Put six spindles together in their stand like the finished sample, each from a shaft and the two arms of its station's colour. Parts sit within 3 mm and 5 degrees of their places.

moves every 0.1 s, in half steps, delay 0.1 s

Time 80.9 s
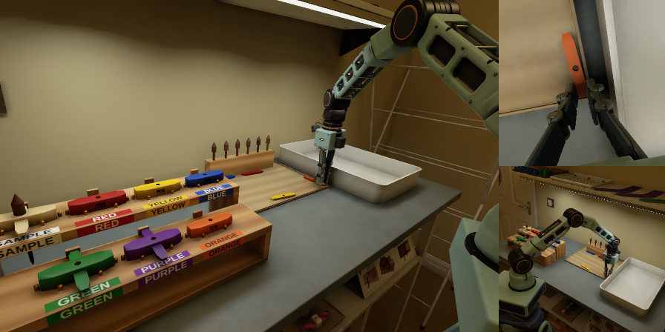C521 R570595479500600499575501567015e584476407

hold
hold
hold
R498486494
R492468481
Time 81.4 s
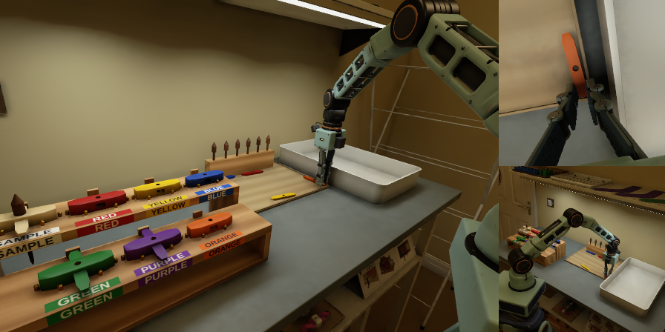C521 R570595479500600499574501567015e584476407

R475458452
R458458422
R447460403
R443462393499502498500
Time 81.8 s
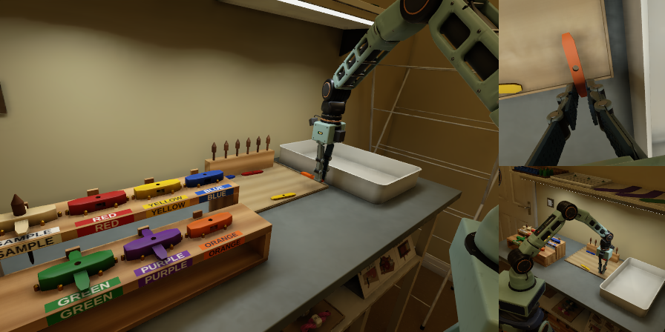C521 R565588469500600500574501567015e582466399

R443466391
R440468390497502500500
R438468387
R440470386
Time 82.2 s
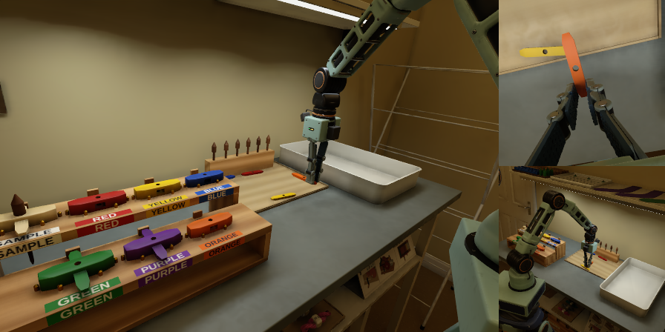C521 R551579442500600500575500566015e578453382

R442472389497502500500
R439472389
R439470389497502500500
R441470387
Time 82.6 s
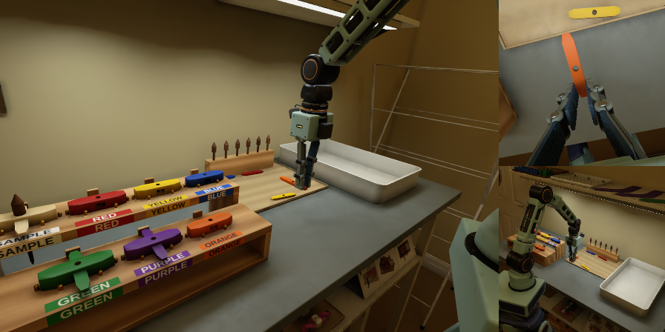C521 R538572418501600499576500565015e577445366

R442472389
R439472389497502500500
R440472390
R439472389
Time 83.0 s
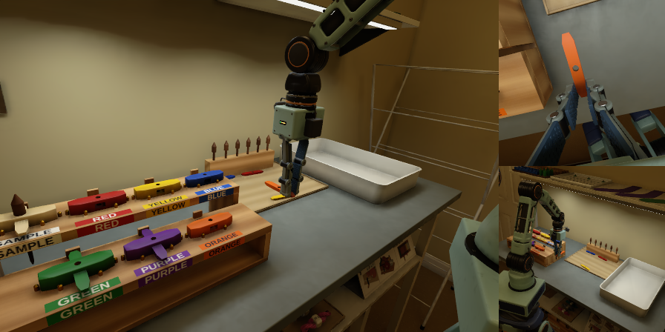C521 R525566393501600499577500564015e579440353

R441476387497502500500
R438480387
R437490385
R439502389497500500500
